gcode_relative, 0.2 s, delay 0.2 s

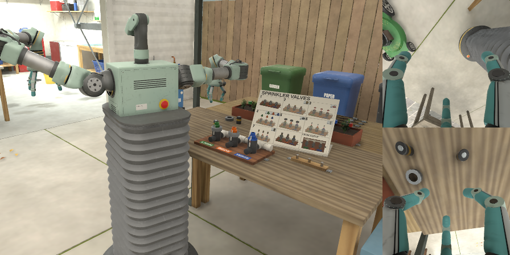R 348 -615 157, 0 1 -100, 43 90 1, 76, tips 0 -46 146, 40 23 147, -40 23 146. L 333 385 313, 0 0 -100, 0 -100 0, 142, tips 0 82 147, 71 -41 147, -71 -41 147. Base. Camera -1304 525 644, 82 -48 -32, -50 -86 2

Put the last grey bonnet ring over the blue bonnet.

T1 G91 G1 X-2.8 Y-36.7 Z-16.6 A0.1 B0.1 C6.0 S76.0
T2 G91 G1 X0.7 Y0.5 Z-0.3
